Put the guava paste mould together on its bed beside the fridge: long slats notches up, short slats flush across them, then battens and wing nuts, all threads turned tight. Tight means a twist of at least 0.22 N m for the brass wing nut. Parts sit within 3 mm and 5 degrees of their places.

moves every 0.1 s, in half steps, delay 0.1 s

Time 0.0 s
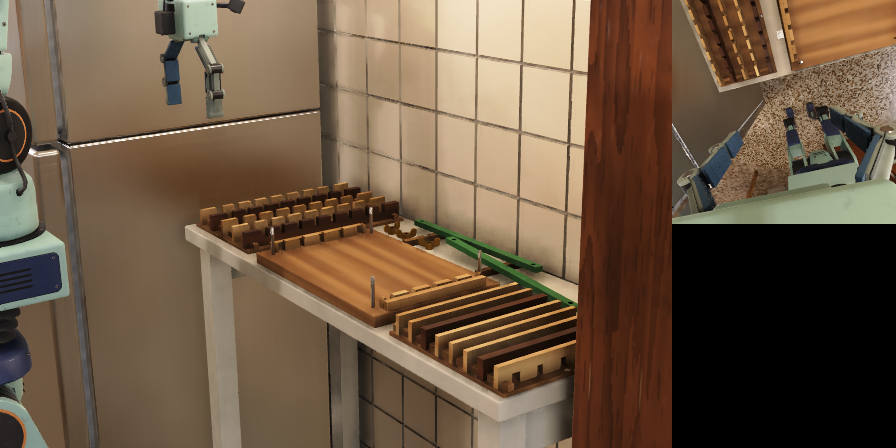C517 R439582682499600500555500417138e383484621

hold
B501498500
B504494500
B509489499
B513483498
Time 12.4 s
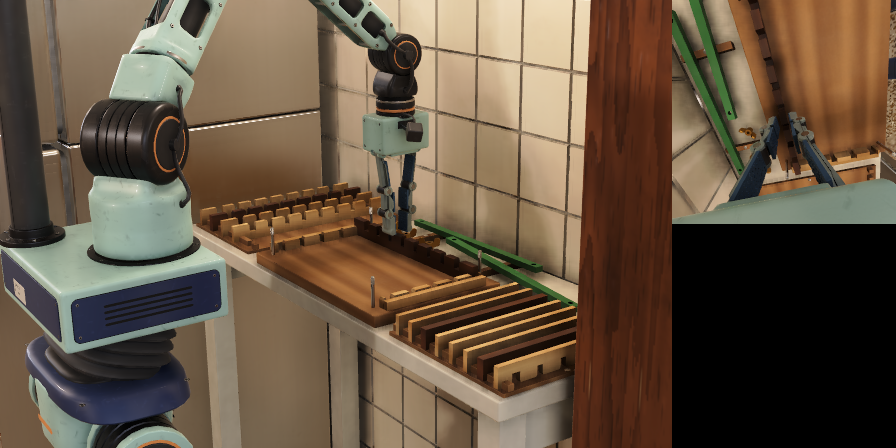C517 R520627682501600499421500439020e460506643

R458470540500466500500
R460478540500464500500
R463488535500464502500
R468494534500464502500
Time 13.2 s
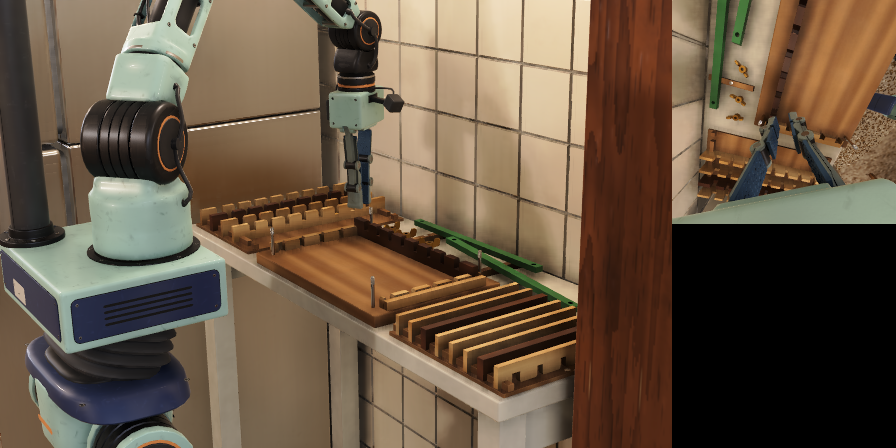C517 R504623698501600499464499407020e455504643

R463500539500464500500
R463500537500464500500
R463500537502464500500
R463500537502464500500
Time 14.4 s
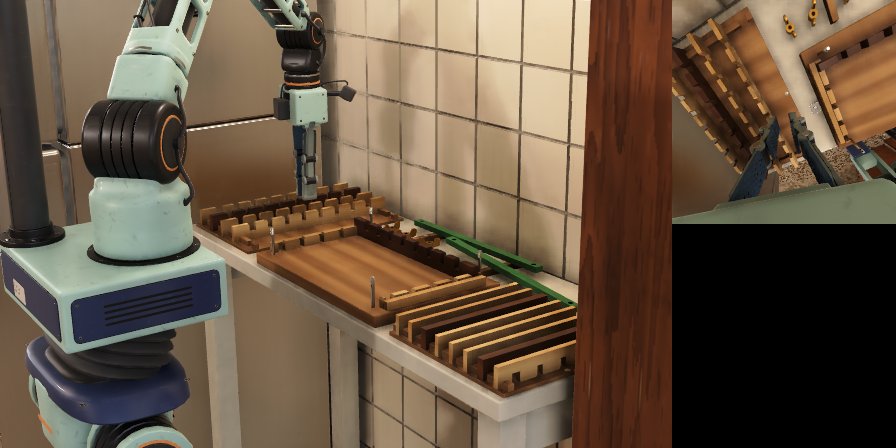C517 R481627721500600499542499409020e451511652

R471532528502474500500
R481522518502484500500
hold
R498500502500498500500
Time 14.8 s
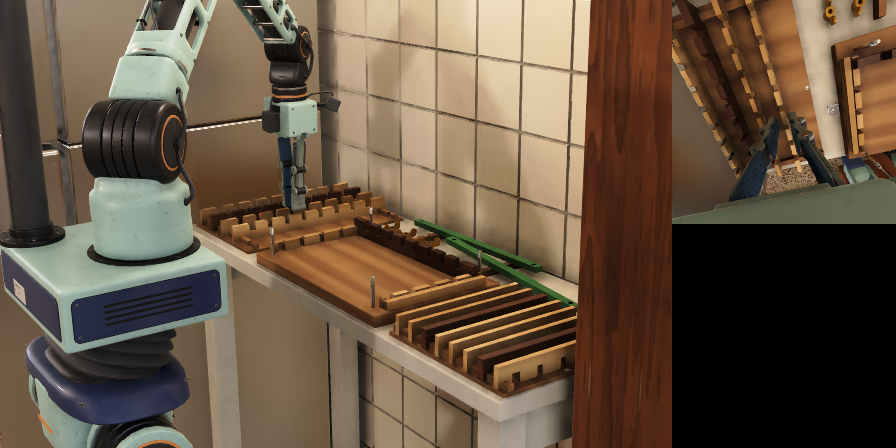C517 R477632725500600499553499415020e451514656

hold
R500500500
R502506500
R502512500
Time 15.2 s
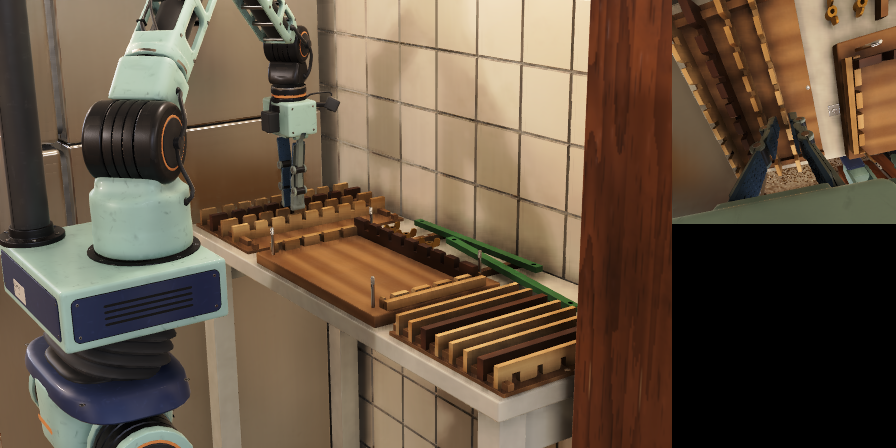C517 R477632725500600499554499416020e451515656

R502520500
R500524500
R502524500
R502520500
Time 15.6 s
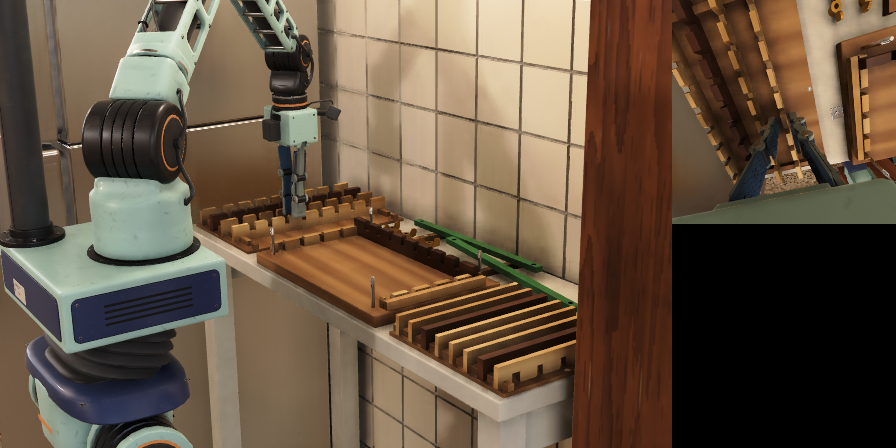C517 R477637725500600499554499416020e452517658

R500514498
hold
R500500500
hold
hold
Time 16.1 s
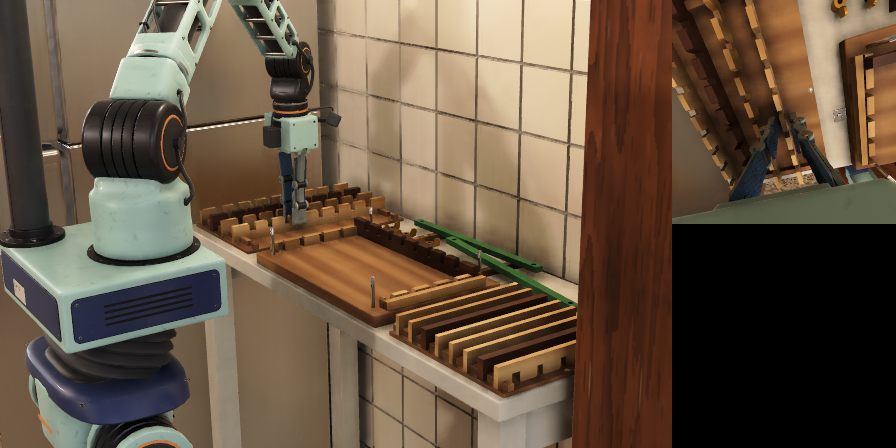C517 R477639725500600499553499416020e452517658

R500500500500498500480
hold
hold
hold
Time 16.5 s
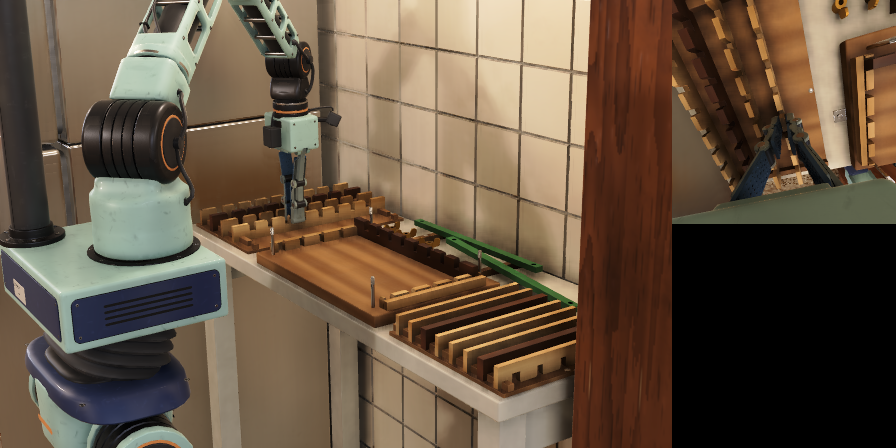C517 R477639725500600499554499416008e452517658

hold
hold
R500488500
R500468500
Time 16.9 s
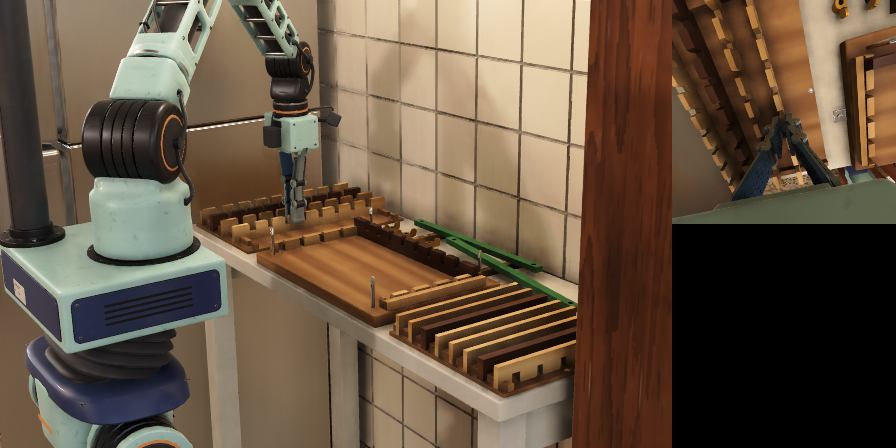C517 R477637725500600499554499416007e452517658

R505448495500506500500
R512436484500514498500
R519436471500522500500
R527442461500530500500
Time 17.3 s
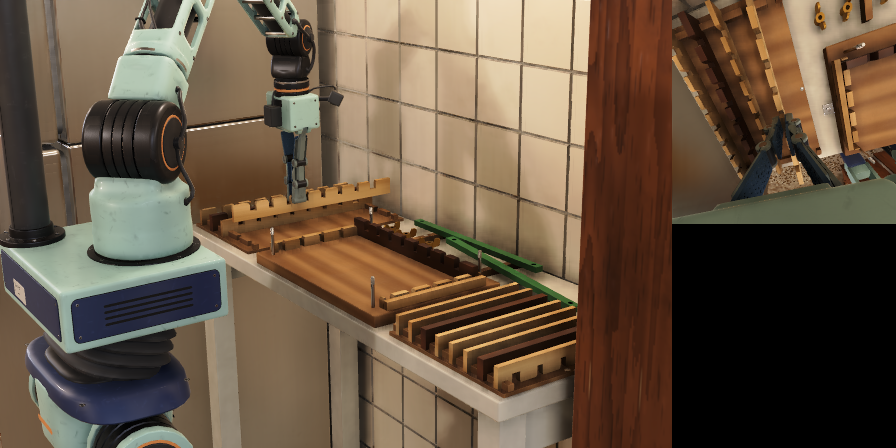C517 R480624721501600500543500410007e451510652

R533458456500536500500
R530478458498538500500
R530492460498538500500
R529498462498536500500
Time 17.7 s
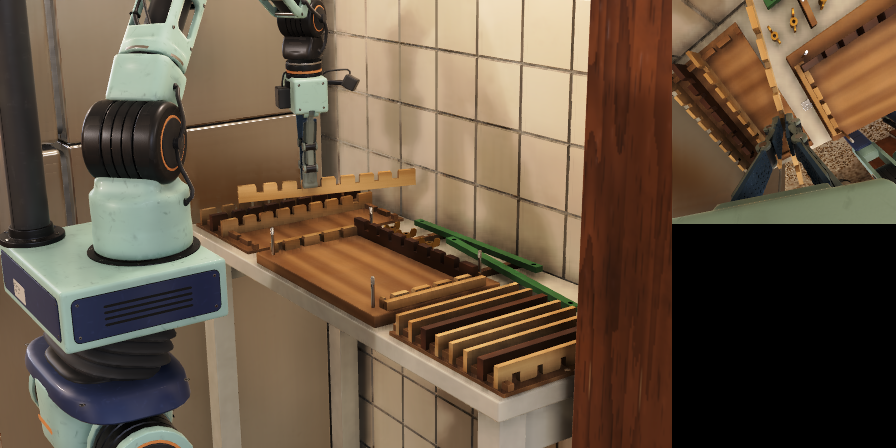C517 R487619712501600500516500401007e450504646

R532500458498536500500
R531500456498538500500
R530500458500538498500
R530500458500536498500
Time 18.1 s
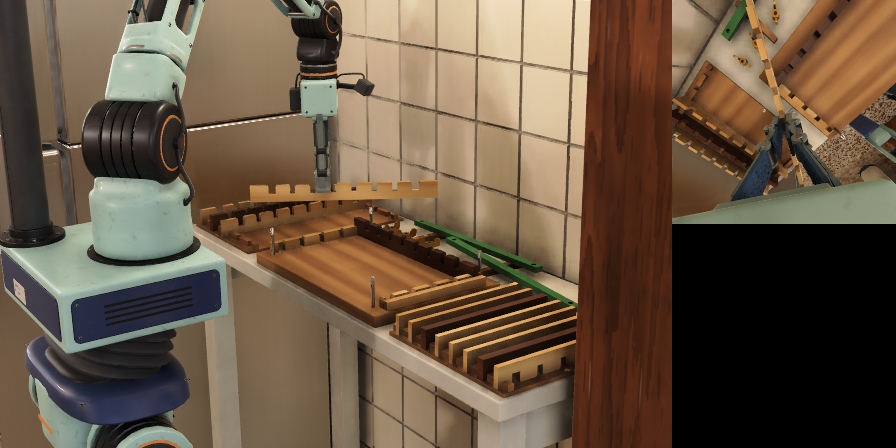C517 R493619702501600499488499401007e451502642

R532500458498536500500
R532500458498536500500
R530500458500536498500
R531500456500538498500
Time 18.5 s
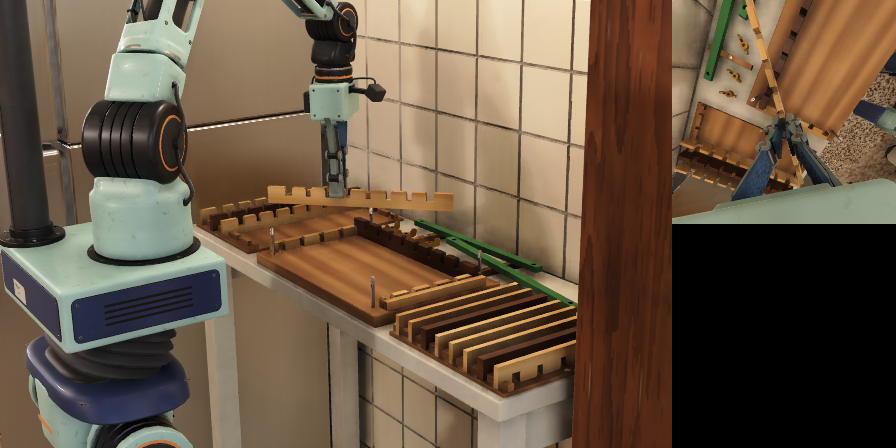C517 R500619693502600499461500408007e451500639

R532498458498538500500
R532500458498538500500
R532500458498536500500
R530500458500536498500
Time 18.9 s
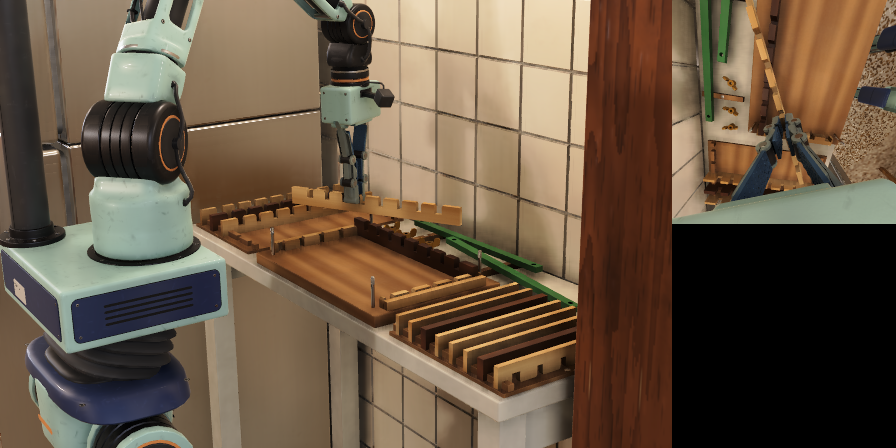C517 R507619684502600498437499423007e452499637

R530500458500538498500
R530500458500538500500
R529508462500534500500
R524524468498526500500
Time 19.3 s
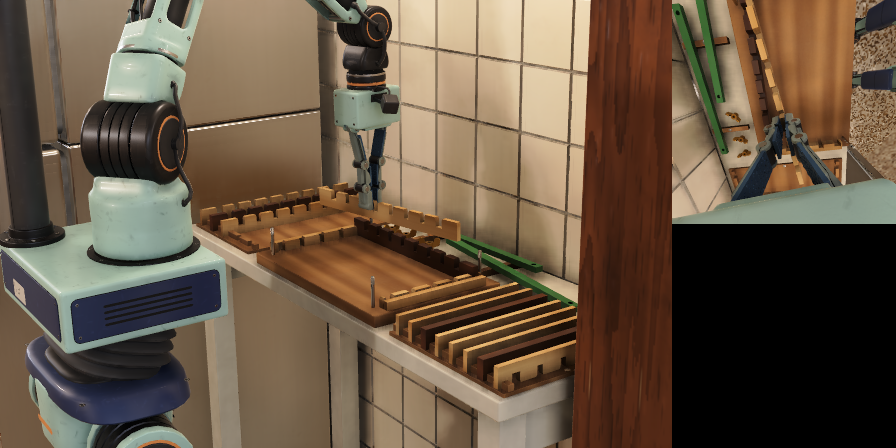C517 R513620676501600498420500440007e454498635

R515536481498516498500e506514518
R506542491500508498500e507516522
R500532498
R500514500500500500500
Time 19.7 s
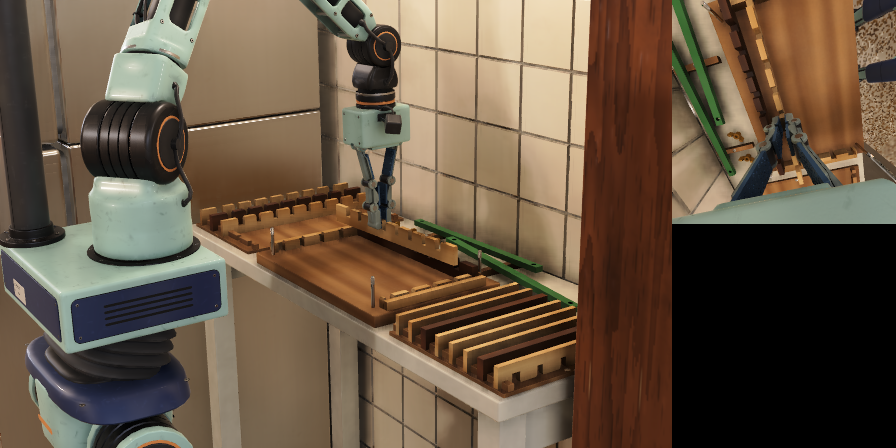C517 R514628673502600497415500447007e456501639

hold
hold
R500508500
R500516500
R500518500
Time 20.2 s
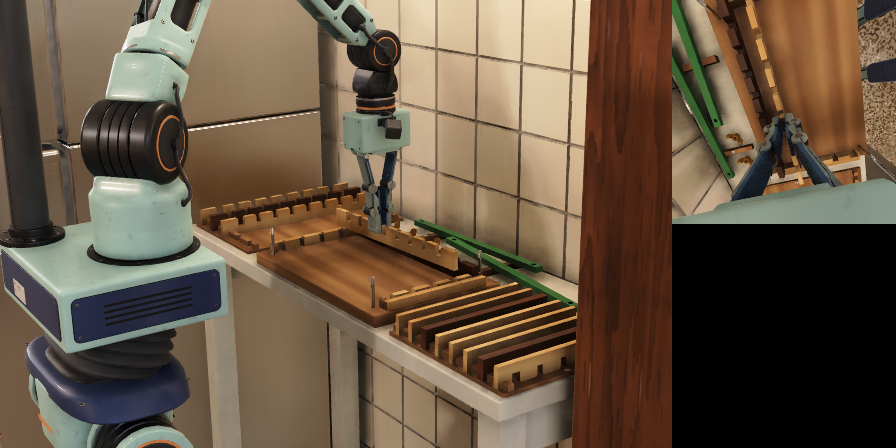C517 R514630673502600497415500447007e457502640

R500514500
R500508502
R497504503
R498506502502500502500
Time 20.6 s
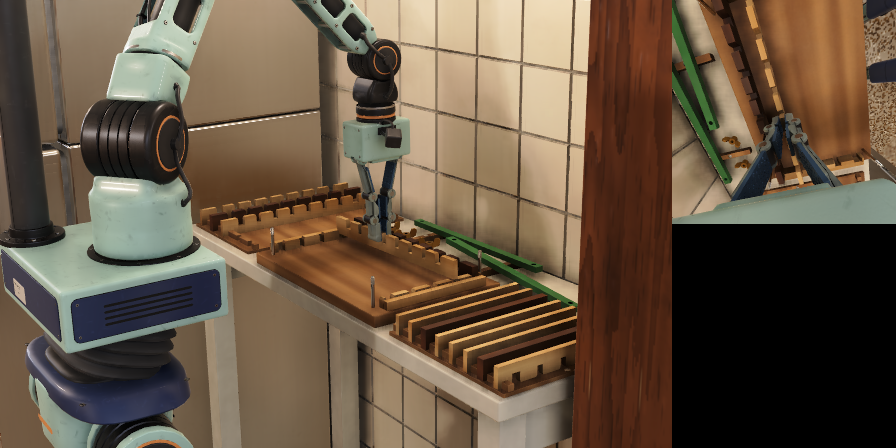C517 R514632674502600497415500447007e457503641

R500512500503500503500
R500516500
R500516500502500500500
R500510500
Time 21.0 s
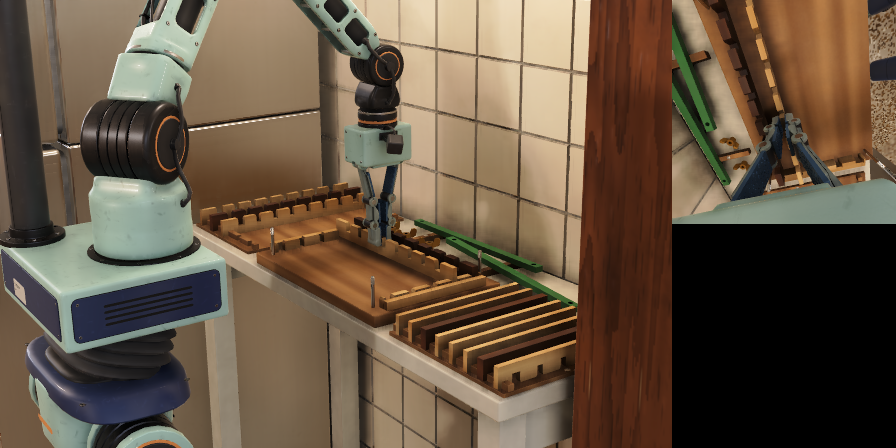C517 R514635673500600499415500447007e459504641

R500504500
hold
hold
R500504500500500500510
R500504500500500500509
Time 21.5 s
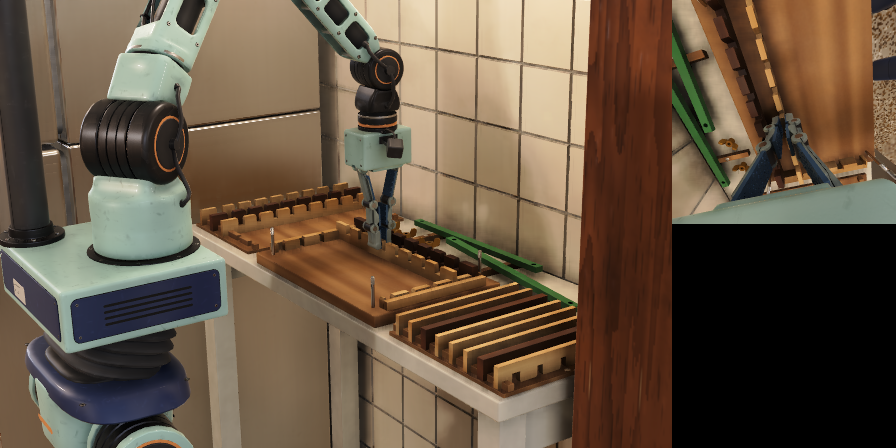C517 R514635674500600500415500447007e459504641

hold
hold
R500490502
R498472502
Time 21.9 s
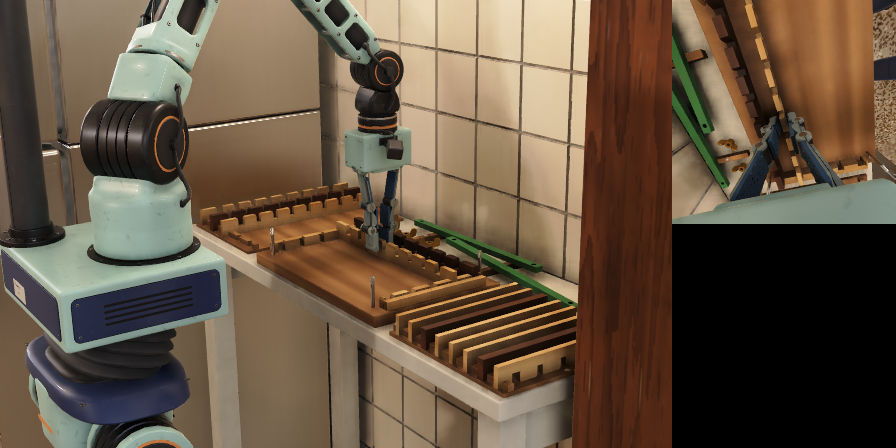C517 R514634674500600500415500447016e459504641

R491458510500492500500
R482456527500480500500
R470462542500470500500
R464472551500464500500
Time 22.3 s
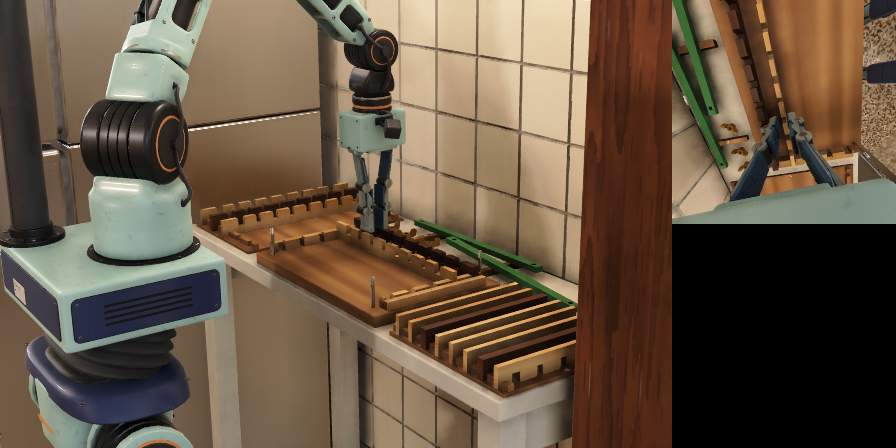C517 R509625680500600500425500433016e455500638

R464480551498464500500
R465488547498464500500
R467494544500464500500
R467498546502464502500
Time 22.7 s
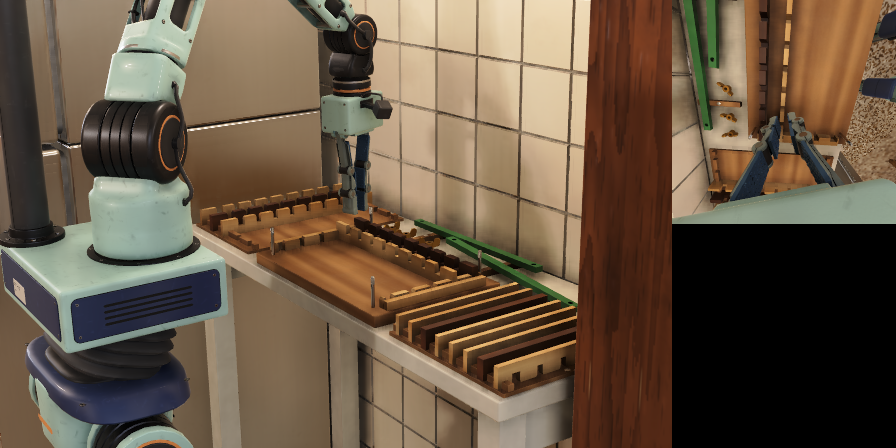C517 R502623691501600499446500416016e452501640

R467500548500464502500
R464500549500464500500
R464500549502464500500
R465500547502464500500
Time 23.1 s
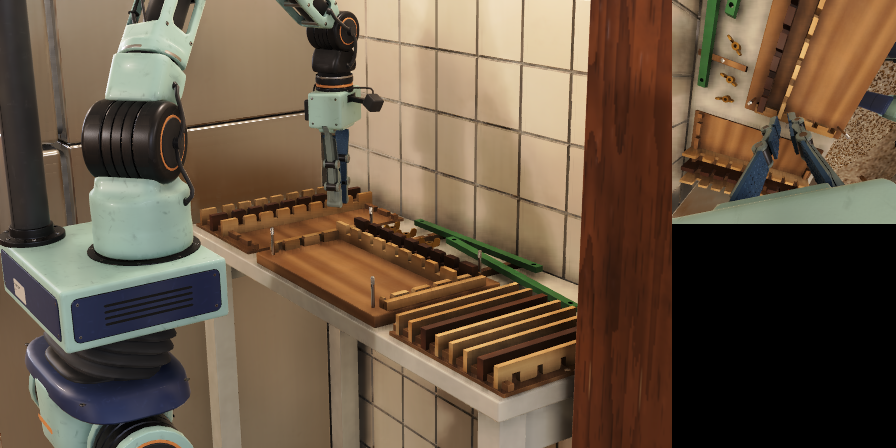C517 R495623700500600499468499405016e451503643

R465500547500464500500
R464500549500464500500
R466500550500464500500
R467500548500464500500
